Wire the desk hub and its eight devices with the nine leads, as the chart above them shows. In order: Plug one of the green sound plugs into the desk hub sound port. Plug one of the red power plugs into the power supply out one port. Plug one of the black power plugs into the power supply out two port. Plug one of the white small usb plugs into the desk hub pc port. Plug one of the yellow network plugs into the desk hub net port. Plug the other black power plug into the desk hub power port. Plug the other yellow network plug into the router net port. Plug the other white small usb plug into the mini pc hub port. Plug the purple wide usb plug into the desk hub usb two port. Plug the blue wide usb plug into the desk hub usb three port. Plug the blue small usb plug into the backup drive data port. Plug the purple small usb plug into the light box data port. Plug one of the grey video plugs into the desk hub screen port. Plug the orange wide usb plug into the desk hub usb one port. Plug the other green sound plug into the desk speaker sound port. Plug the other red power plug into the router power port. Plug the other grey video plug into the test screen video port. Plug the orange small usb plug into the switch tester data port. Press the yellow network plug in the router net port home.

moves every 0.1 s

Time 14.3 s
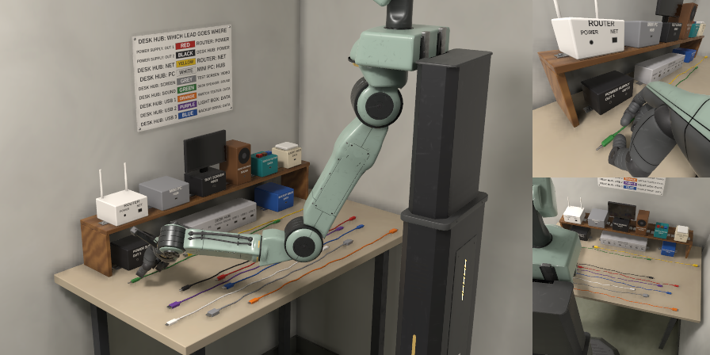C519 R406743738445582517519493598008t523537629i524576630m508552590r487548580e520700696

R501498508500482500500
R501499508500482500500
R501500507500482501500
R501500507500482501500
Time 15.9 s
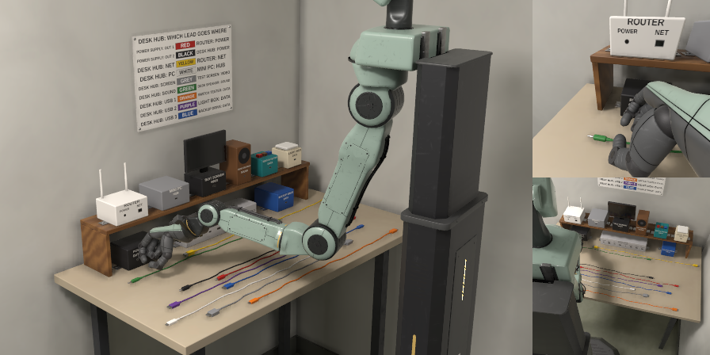C519 R408744747453583468435493576008t523537629i524576630m508552590r487548580e535705709

R500500500
R499501500
R493505495
R488510490
R485512487
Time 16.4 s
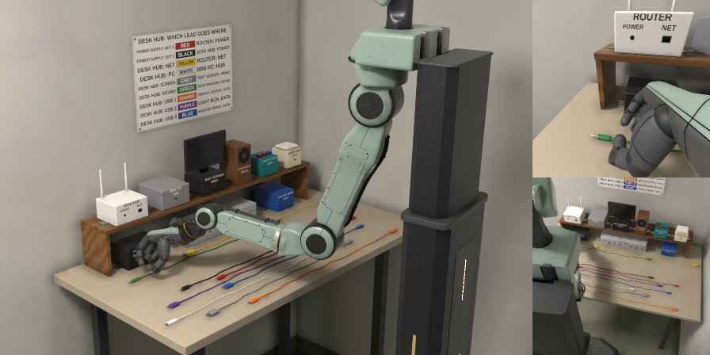C519 R405746745454583468435493576008t523537629i524576630m508552590r487548580e533704709

R485513487500501499500
R489514491
R494513495
R498511498
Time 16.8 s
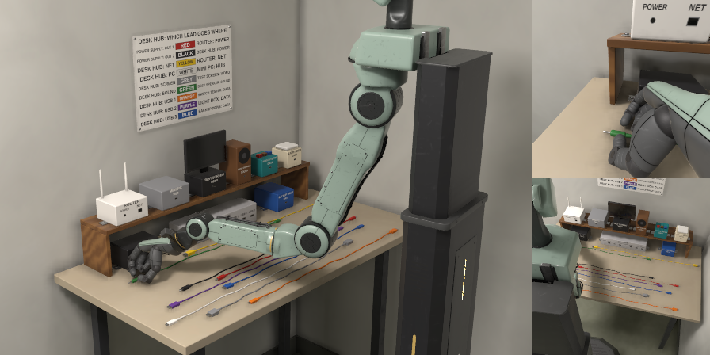C519 R400752740454583468436494576008t523537629i524576630m508552590r487548580e529703708

R499510499
hold
hold
R500506500t498499501
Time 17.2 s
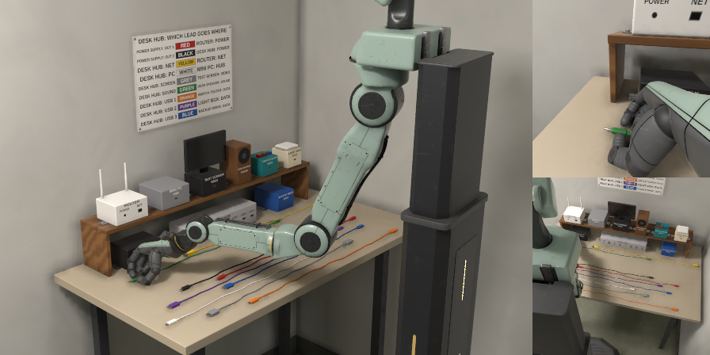C519 R400753740454583468436493576007t524538628i524576630m508552590r487548580e529703709

hold
Ri500499500
R500506500500500500500t498503501i500495500
hold
Ri500495500
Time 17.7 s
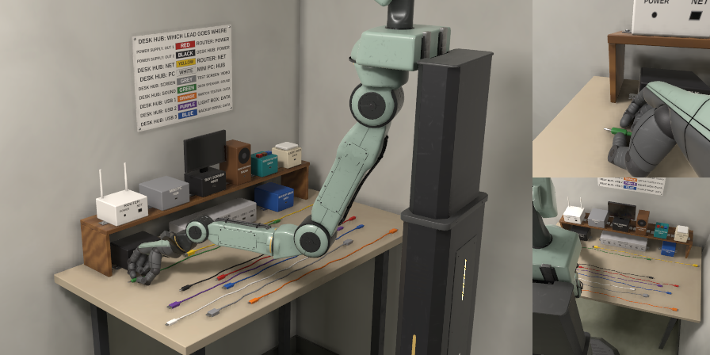C519 R400753740454583468436493576003t524539628i524572631m508552590r487548580e528703709

Rt498502501i500495500
Rt498502501i501495500
Rt498502501i501495500
Rt498499501i500499500
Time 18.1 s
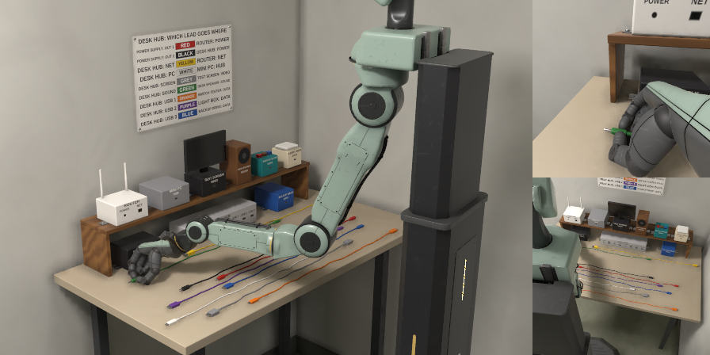C519 R400753740454583468436493576000t524541628i525568631m508552590r487548580e529703709

Rt499507497i501492495m500500498r500500499
Rt500516492i503484490m500499496r500500496
R501505499t501523488i505478485
R501499499m500500496r500500496
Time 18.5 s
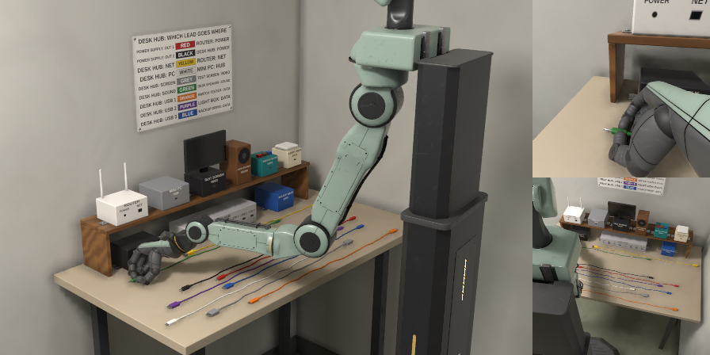C519 R400753740454583468436493576000t524542628i525566630m508552586r486548576e529703709

R500492499t501523488m500500496r500500497
R500486500i505478486m500500496r500500497
R501484500t501518490i504482488m500500496r500501497
R501490500t500514493i503485491m500500496r500501497
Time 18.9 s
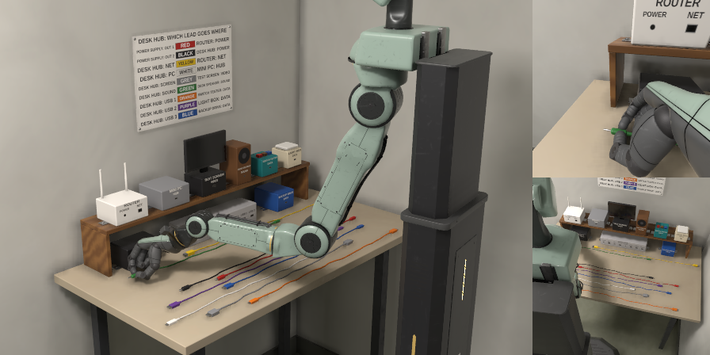C519 R400748740454583468436493576000t524542629i525566632m508552581r486549573e529703708

Rt500511495i503488493m500500496r500501497
R499500500m500500496r500501497
Rm500501497r500501497
hold
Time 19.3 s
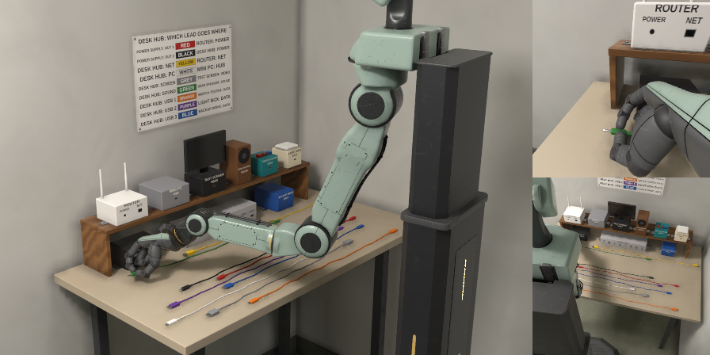C519 R400748740454583468436493576000t523542629i529565631m508552576r486550569e529703708

Rt501511494m500502499r500502499
R502498501500501500500
R507491506500506500500
R513483511500511500500
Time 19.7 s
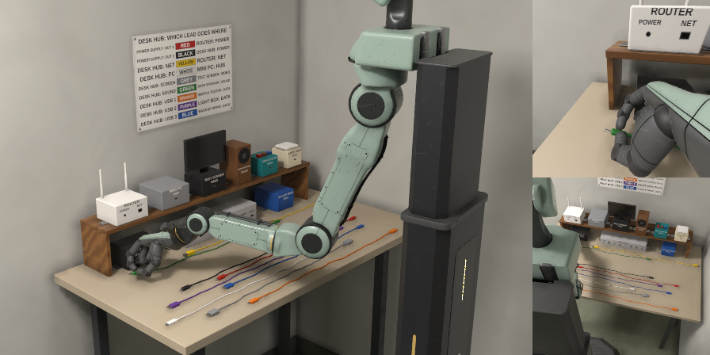C519 R401746742453583470439493579000t522543629i529565631m508554575r486552568e530704708

R519476515500515500500t504512494i498489493
R523474519500517499500t504515492i498487491
R524475521500518499500t505517490i499485489
R525479522499518499500t505519489i500482488
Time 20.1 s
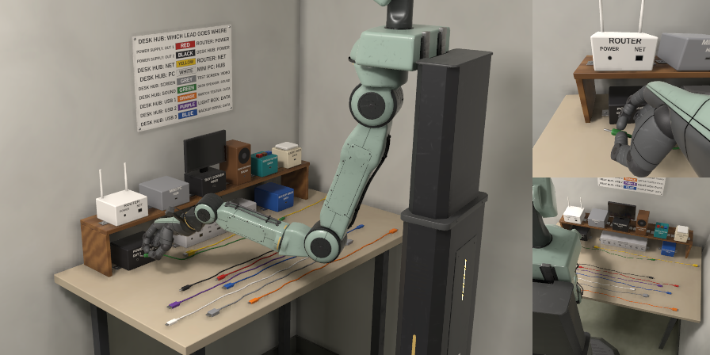C519 R409736749447583481457494590000t522543629i528565631m508554575r486552568e536706705

R526483524500518500500t506522487i502480486
R527488526500519499500t506524485i504479484
R529492528500519499500
R530496530500518499500
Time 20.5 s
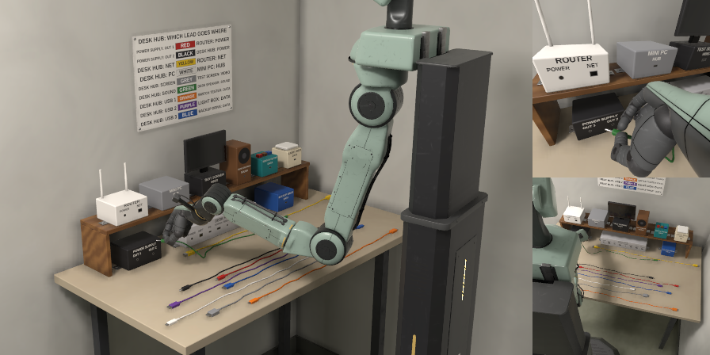C519 R422729762444583497487495599000t522542629i525566632m508554575r486552568e540707705

R532502532500518499500
R534506535500519499500
R535508535500519499500
R535509536500519499500
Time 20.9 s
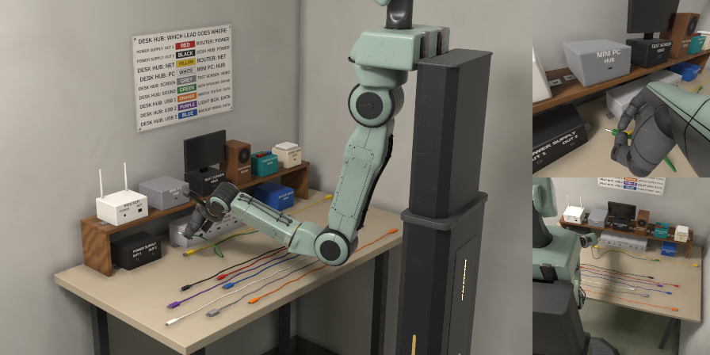C519 R437731777446583512514495599000t522542629i525566632m508554575r486552568e543707705

R535510536500519499500
R535510536500518499500
R535510535500518499500
R535509536500519499500
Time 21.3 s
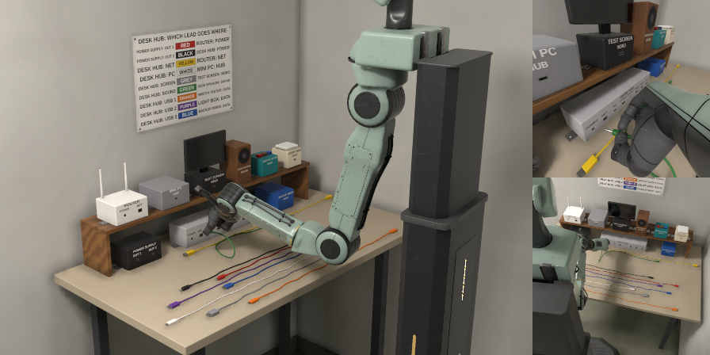C519 R452735794451583525540496591000t522542629i525566632m508554575r486552568e544707707

R534510536500519499500
R534509536500519500500
R534509535500519500500t507524485
R531510535500518499500
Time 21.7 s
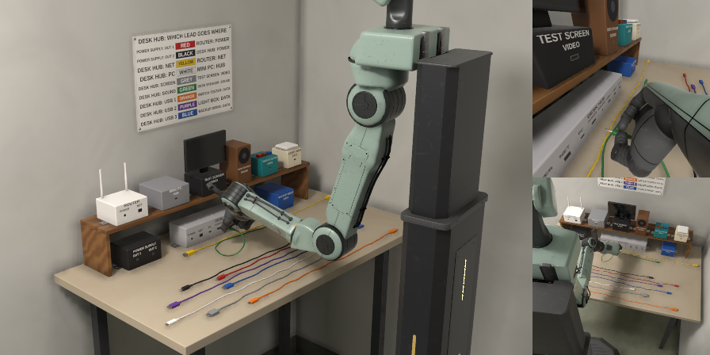C519 R465738808459584536562497579000t522542629i525566632m508554575r486552568e542706712

R520513534500515499500
R508516531500511499500
R496516523
R490513515
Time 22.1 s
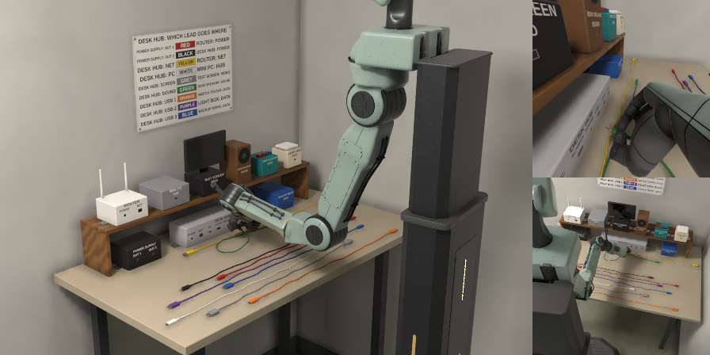C519 R472745823467584543576496565000t524542629i525566632m508554575r486552568e535703720

R493507507
R498502501500501500500
Rt505522486i504481486
R500500500t505518489i503484489m500500499r500500498
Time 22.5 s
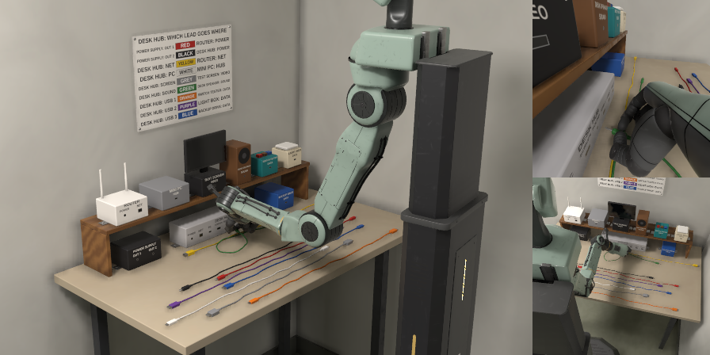C519 R470747825468584543576496564000t524542629i525566632m508554575r486552568e533702722

R502500499t505514492i502488493m500501498r500501498
R509499492t503512493i502491494m500500499
R517498484t502512494
R523493478501501500500t501513493i502490493m500499501r500499501
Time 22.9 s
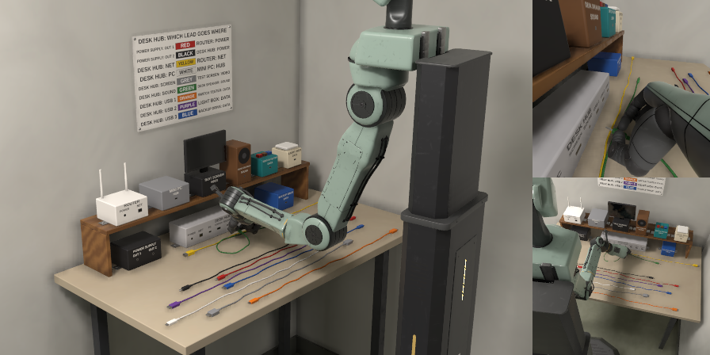C519 R474747822468584543576496564000t526542629i525566632m508554574r486553566e537704718

R526491475502503500500t502515492i503487492m500500501
R526498474502504499500t502517490i504485490
R524506477502504499500t502520489i504483489m500500501
R518514484501503499500t502522487i504481487
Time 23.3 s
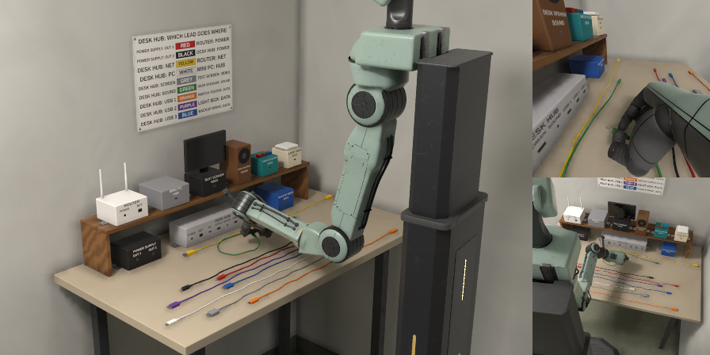C519 R486746811470583547580494560000t526542629i525566631m508554575r486552567e547708709

R511518490501502500500t502524485i505479485
R504517495t502522487i505480487
R501513498t501518490i503484490m500501499r500501499
R500506500t501513493i503488493m500501498
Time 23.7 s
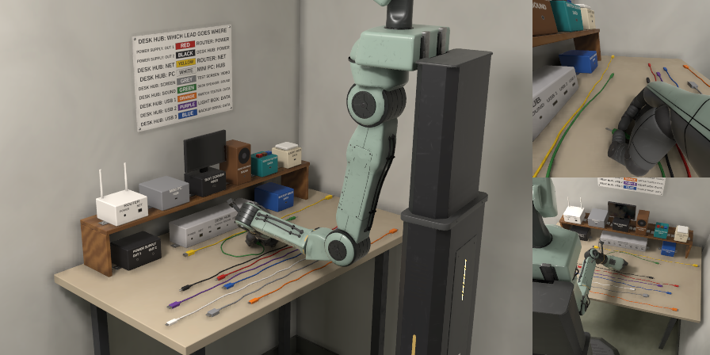C519 R489752808471582549581493559000t526543629i525566632m508554575r486552567e550708706

R500505500499500499500m500500499
R500504500t500515491i501485490
Rt501517490i500482487m500499501r500499501
Rt501515492i499482487m500500501
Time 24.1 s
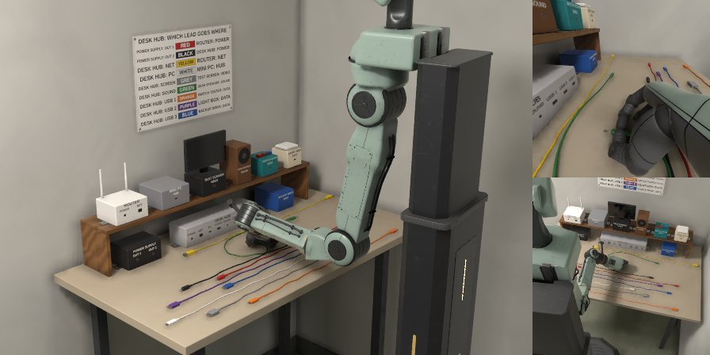C519 R488752808471582549581493559000t525543628i528566632m508554575r486552566e550708706

Rt501505498i500494497m500501500r500500501
Rt502500500i504500500r500501499
Ri503501500m500500499
Rt500499500
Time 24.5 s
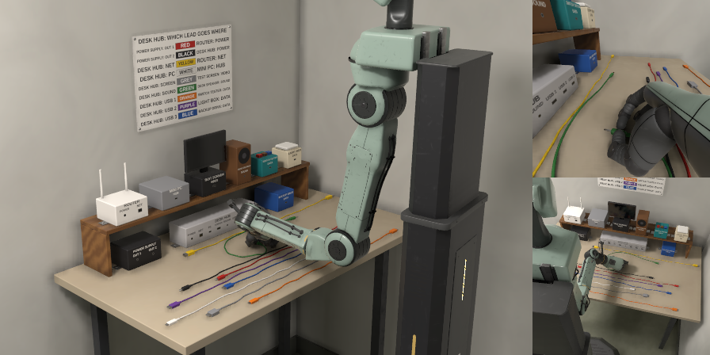C519 R489753808471583549581493559000t527542629i529566632m508555574r486553566e550708706

Ri501502500
Rt499496500i500505500m500499504r500498503
Rt497493501i499510500m500499506r500498506
Rt497494500i496507499m500499507r500499507
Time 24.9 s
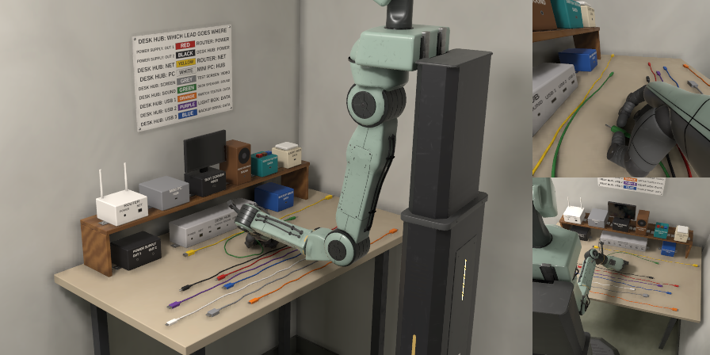C519 R489753808472583548581493559005t526538629i529572631m508554578r487551569e550708706

Rt497498500i497503499m500500507r500499506
Rt497499500i497499499m500500507r500499506
Rt497500500i498499500m500500506r500498505
R500499500i498499500m500499505r500499504
